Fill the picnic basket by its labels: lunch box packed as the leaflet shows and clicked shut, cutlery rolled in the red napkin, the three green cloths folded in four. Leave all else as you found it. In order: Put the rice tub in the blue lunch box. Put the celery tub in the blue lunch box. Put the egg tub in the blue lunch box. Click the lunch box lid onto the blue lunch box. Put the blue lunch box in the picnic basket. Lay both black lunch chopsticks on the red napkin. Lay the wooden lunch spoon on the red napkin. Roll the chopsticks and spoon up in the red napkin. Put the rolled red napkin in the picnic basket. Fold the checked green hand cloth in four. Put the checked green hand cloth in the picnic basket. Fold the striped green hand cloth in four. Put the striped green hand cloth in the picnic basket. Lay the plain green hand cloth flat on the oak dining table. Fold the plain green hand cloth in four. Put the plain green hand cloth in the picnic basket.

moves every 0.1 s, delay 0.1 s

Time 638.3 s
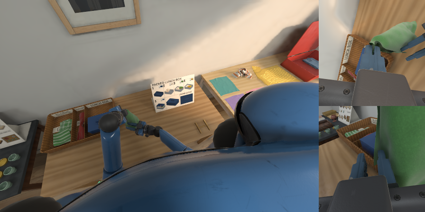C558 R443686322403510522522500598022e555652259 L446645330490576564540562432002e448652232

hold
R500500499
R500500498
R500500497
R499500497
R499499497
R499499497
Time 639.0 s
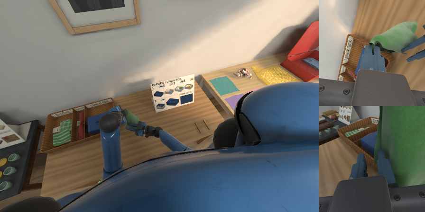C558 R442686321403510522522500598022e556652258 L446645330490576564540562432002e448652232

hold
R500500498
hold
hold
hold
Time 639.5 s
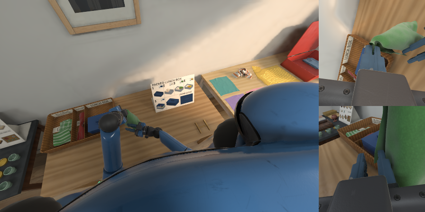C558 R442686320403510522522500598022e556652258 L446645330490576564540562432002e448652232

hold
hold
hold
hold
hold
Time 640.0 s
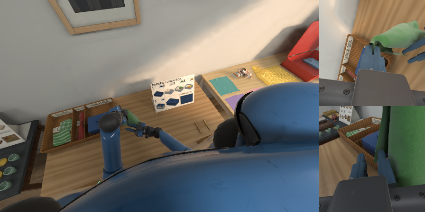C558 R442686320403510522522500598022e556652258 L446645330490576564540562432002e448652232

hold
hold
hold
hold
hold
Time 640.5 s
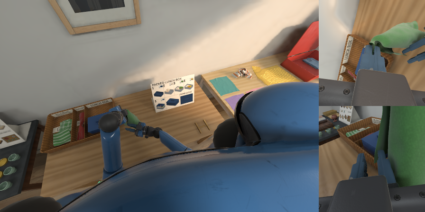C558 R442686320403510522522500598022e556652258 L446645330490576564540562432002e448652232

hold
R499500500500500500505
R498500501500500500511
R498500501
R498500501
R496500501
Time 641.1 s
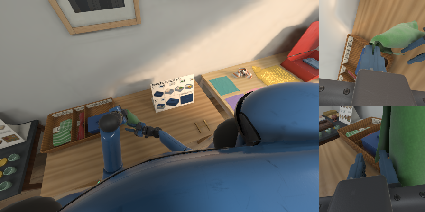C558 R442686320403510522522500598033e556652259 L446645330490576564540562432002e448652232

R495500501
R494500502
R493501502
R494501502
R495500502
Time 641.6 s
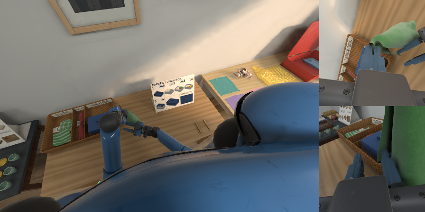C558 R438687321403510522522500598033e553652261 L446645330490576564540562432002e448652232

R497500501
hold
hold
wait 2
R502499499
R505499498
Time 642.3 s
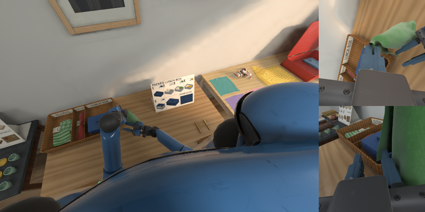C558 R437687321403510522522500598033e552652262 L446645330490576564540562432002e448652232

R507499497
R508499497
R509499497
R510499497
R510499497
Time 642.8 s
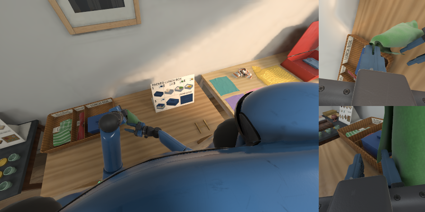C558 R442686320403510522522500598033e555652259 L446645330490576564540562432002e448652232

R510498497
R509498497
R508499497
R507499498
R506499498
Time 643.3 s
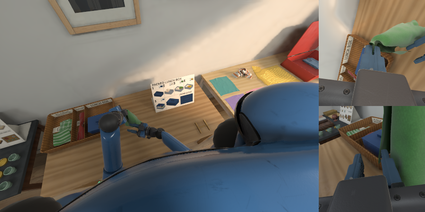C558 R447685318403510522522500598033e559651255 L446645330490576564540562432002e448652232

hold
R501500500
hold
hold
hold
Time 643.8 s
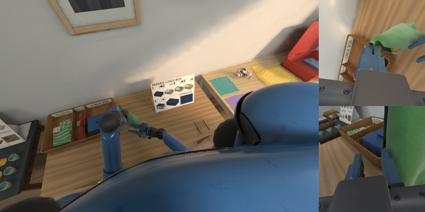C558 R448685318403510522522500598033e560651254 L446645330490576564540562432002e448652232

hold
hold
hold
hold
hold
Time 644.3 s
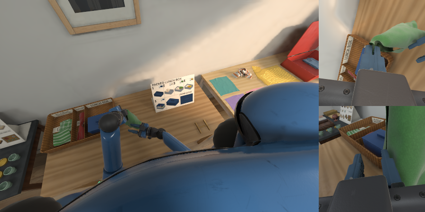C558 R448685318403510522522500598033e560651254 L446645330490576564540562432002e448652232

hold
hold
hold
hold
hold
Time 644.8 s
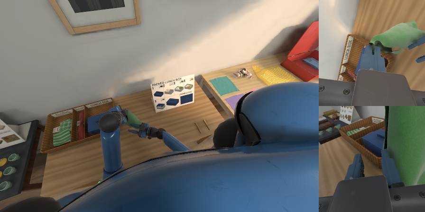C558 R448685318403510522522500598033e560651254 L446645330490576564540562432002e448652232

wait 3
R500500502
R500500504
R499501505
R499501506
R500501506
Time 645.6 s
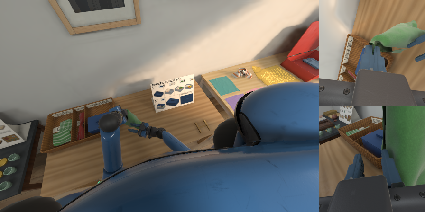C558 R448686320403510522522500598033e558652255 L446645330490576564540562432002e448652232

R500501506
R500501505
R499500504
R499500502
hold
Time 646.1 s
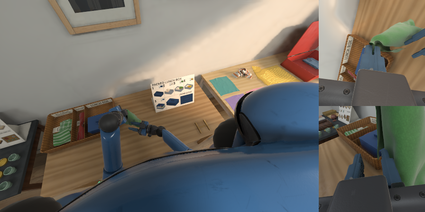C558 R448686323403510522522500598033e557652256 L446645330490576564540562432002e448652232

hold
hold
hold
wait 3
R500500502
R500500504
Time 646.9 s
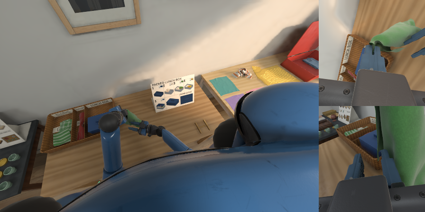C558 R448686323403510522522500598033e557652256 L446645330490576564540562432002e448652232

R500500505
R500500505
R500500504
R500500504
R496500504
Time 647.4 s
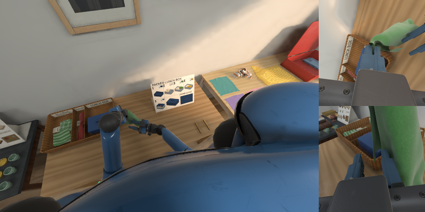C558 R448686325403510522522500598033e555652257 L446645330490576564540562432002e448652232

R491500503
R488501503
R489501504
R489501503
R490501502
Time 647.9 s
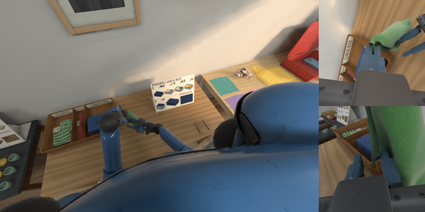C558 R442687327403510522522500598033e551652262 L446645330490576564540562432002e448652232

R494501502
hold
hold
hold
hold
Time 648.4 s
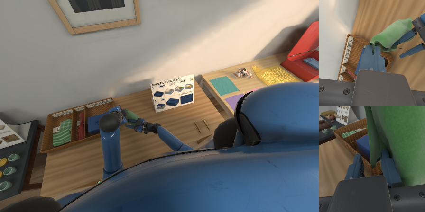C558 R440687328403510522522500598033e550653263 L446645330490576564540562432002e448652232

hold
hold
hold
hold
hold
hold
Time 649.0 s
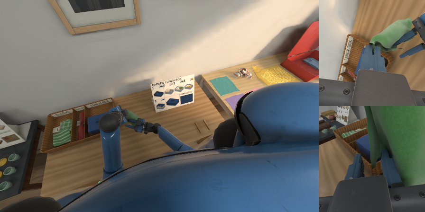C558 R440687328403510522522500598033e550653263 L446645330490576564540562432002e448652232

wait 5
R499499500500500500483
R499499501500500500467
R499500502
hold
R499500501
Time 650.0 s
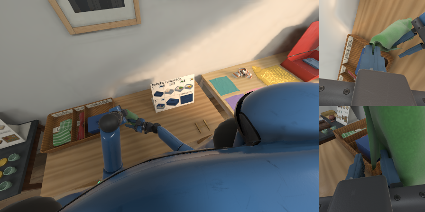C558 R440687328403510522522500598024e550653263 L446645330490576564540562432002e448652232

hold
hold
hold
hold
hold
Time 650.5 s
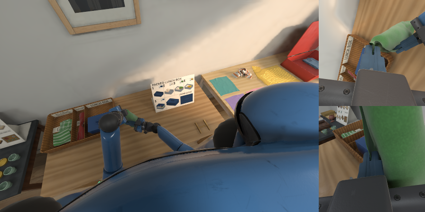C558 R439687329403510522522500598002e550653264 L446645330490576564540562432002e448652232

hold
hold
hold
hold
hold
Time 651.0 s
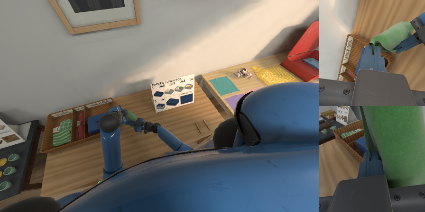C558 R440687329403510522522500598002e550653264 L446645330490576564540562432002e448652232

hold
hold
hold
hold
hold
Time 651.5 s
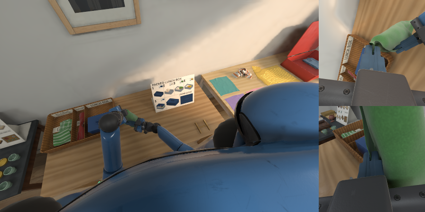C558 R440687329403510522522500598002e550653264 L446645330490576564540562432002e448652232

hold
hold
hold
R508497497500500499500 L500500500500497497500
R515495495500500498500 L500501500501493493500
R518494495500500498500 L500501500501492492500
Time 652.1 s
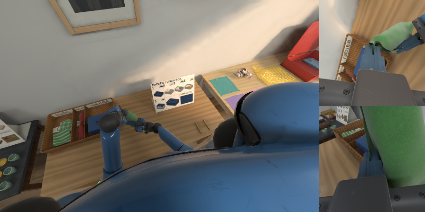C558 R442687328403512522522500598002e551652262 L446645330491576564545561434002e448652232

R517494495500500498500 L501500500501492493500
R517494495500500498500 L500500500501491492500
R517495496500500498500 L500501500501491492500
R516494496500500498500 L500501500501492492500
R516493497501500497500 L500501500501492492500
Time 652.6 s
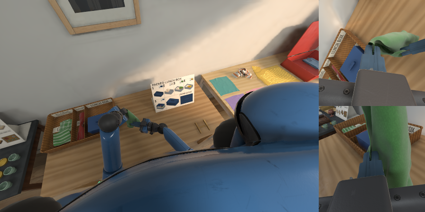C558 R452683325404516522522499598002e558651253 L446646330492576564565553445002e448652232

R517492498501500496500 L499501500501491491500
R517491499501500494500 L499501500501490490500
R517491501502500493500 L499502499501489490500
R517491501502500493500 L499503499501489490500
R517490502502499493500 L499502500501489490500
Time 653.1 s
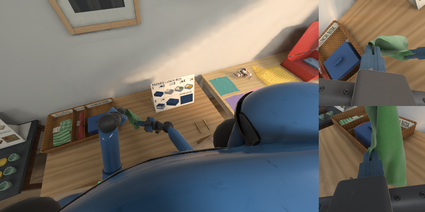C558 R461679325406525522521494598002e560650247 L446647330494576564581541459002e448652231

R517490502502499493500 L499502500501489489500
R517490502502500494500 L498502500501489489500
R517489502502500494500 L498502500501490490500
R516489501502500493500 L499502500501490490500
R514490501502500493500 L499502500501489490500
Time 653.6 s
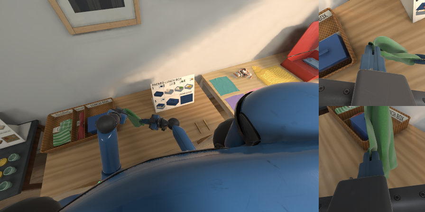C558 R471673326410536522519488597002e560649242 L445648330496576565595524478002e447652230

R512490502502500493500 L499502500501489490500
R510489503502499493500 L499502500501489490500
R508489503501499493500 L499503500501489490500
R507488503501499493500 L499503500501489489500
R507488503502499493500 L498502500502490489500
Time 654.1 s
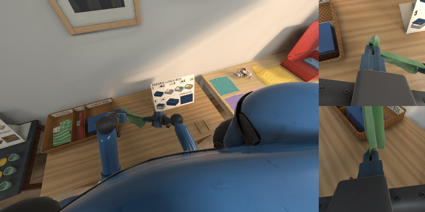C558 R477667327415548523517483597002e559649241 L444650330497576565600505499002e447653228

R507489503502499493500 L498502500502490490500
R507489502502499493500 L499502500501489490500
R507488502501499493500 L499502500501489490500
R507488503501499493500 L499502500501489490500
R507490503502500494500 L498502500501490491500
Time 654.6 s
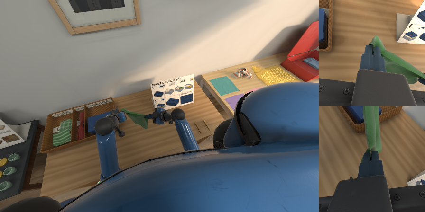C558 R481661329422558523512478597002e557650244 L444651331499574567597484519002e448653226

R504494502501500496500 L499501500500494494500
L500500500500498498500
hold
hold
hold
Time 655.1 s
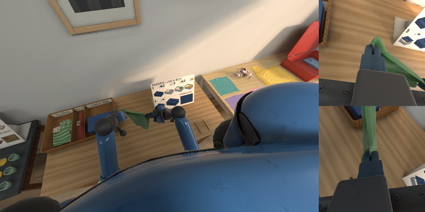C558 R482659329425562524511476596002e556650247 L443651331499574567594477526002e448653225

hold
hold
hold
hold
hold
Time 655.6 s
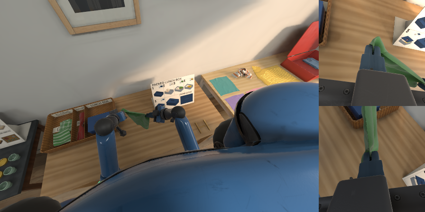C558 R482659329425562524511476596002e556650247 L443651331499574567594477526002e448653225

hold
hold
hold
hold
hold
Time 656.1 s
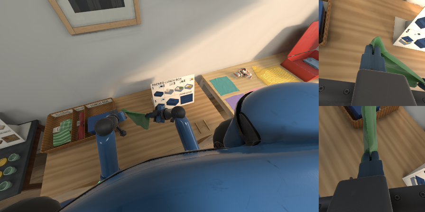C558 R482659329425562524511476596002e556650247 L443651331499574567594477526002e448653225

hold
hold
hold
hold
hold
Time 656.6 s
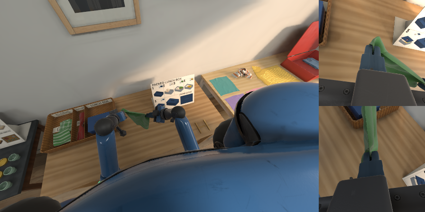C558 R482659329425562524511476596002e556650247 L443651331499574567594477526002e448653225

hold
hold
L499500500501494496500
R501499500501499499500 L498500500501489491500
R501499500501499498500 L498500500501487490500
L498500500501487490500
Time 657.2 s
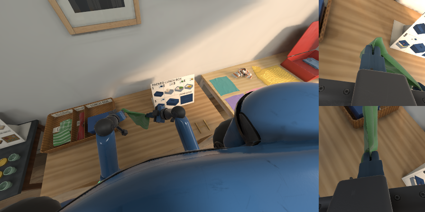C558 R482659330426562524510475596002e556651247 L443651331498573568586467538002e448653224

R501500499501500498500 L498501499501487490500
R501499499 L497500499501487491500
R500499499500499498500 L498500500501487491500
L498500500501487490500
R501500501501499499500 L497500500501486490500
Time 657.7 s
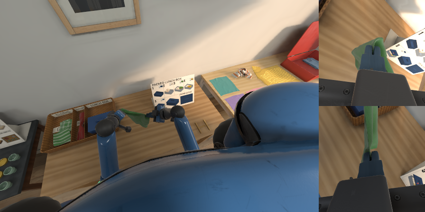C558 R482659329427565524508474596002e556651248 L442652330495573568569453555002e448652224

R501499501501500498500 L497500500501486491500
R501499500501500498500 L498500500501487491500
L497500500501487490500
R502500500500499499500 L497500500501486490500
R502500500500499498500 L497500500501486491500
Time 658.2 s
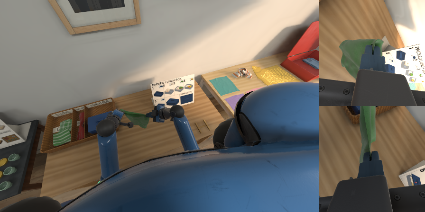C558 R482659329429566524507473596002e556651249 L441652330492573568543441568002e448652223

R501499500501500498500 L497501500501487491500
R501499500501500498500 L497501500501487490500
L497500500501486490500
R502499500500499498500 L496500500501486491500
L497500499501486491500
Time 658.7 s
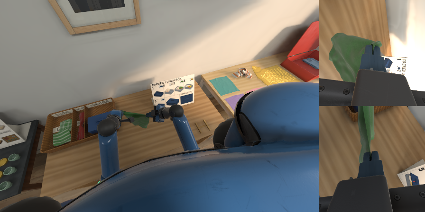C558 R483658330431568524505472596002e556651250 L440652330490574567513434574002e448652224

R502499500501500498500 L497500499501486491500
L496500500502487491500
R502499500501500499500 L496501500503487491500
R501499500501499498500 L496501500503486491500
R501499500 L495501500502486491500
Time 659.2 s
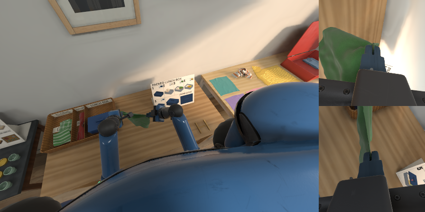C558 R483658330433570524503470595002e555651251 L439653330487573567481432571002e448652223

R501499501501500498500 L495501500502487491500
R501499501501500498500 L495501501503486492500
R502499500501500498500 L495501500503486492500
R502499500501500498500 L496501500503487491500
L495501500503486491500
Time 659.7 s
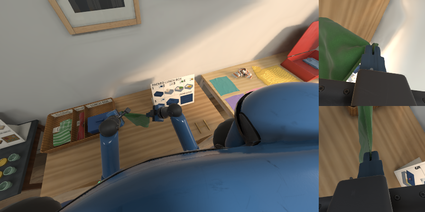C558 R483658330435572525502468595002e555651252 L438653330484573567452435560002e448652223

R502499500500500498500 L495501500502486491500
R502499501501500498500 L495501500502486492500
R502499501501499498500 L495501500502486492500
R502499500501499498500 L496501500503487491500
R501499500501500498500 L496501500503487491500
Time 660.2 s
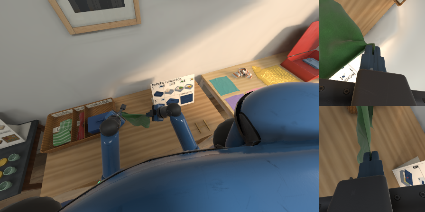C558 R483658330437574525500467594002e555652254 L437654330481573566428444541002e447652223

R501499500501500498500 L495502499502486492500
R501499501500500498500 L495501499502486492500
R501499501500500498500 L496501500503487491500
R501499501501500498500 L496501501503487491500
R501499500501499498500 L497501500503487491500
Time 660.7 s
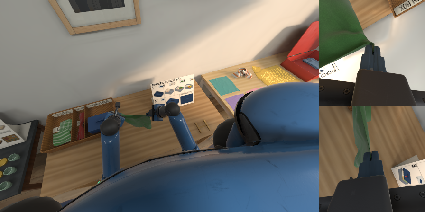C558 R482658331440576526498466594002e554652255 L435655330478573564410459516002e447652224

R501499500 L497501500502488492500
R501499500501500499500 L498501500501492495500
hold
hold
hold
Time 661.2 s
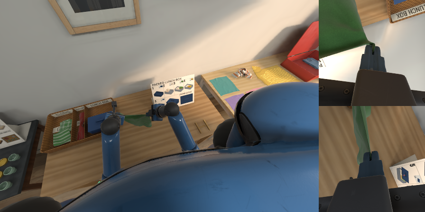C558 R482657331441576527497465594002e554652256 L434655330476574563406467504002e447653224

hold
hold
hold
hold
hold
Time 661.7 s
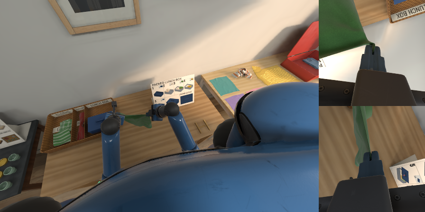C558 R483657331441576527497465594002e554652256 L434655330476574563406467504002e447653224

hold
hold
hold
hold
hold
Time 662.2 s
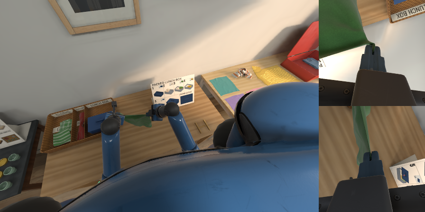C558 R483657331441576527497465594002e554652256 L434655330476574563406467504002e447653224

hold
hold
hold
hold
hold
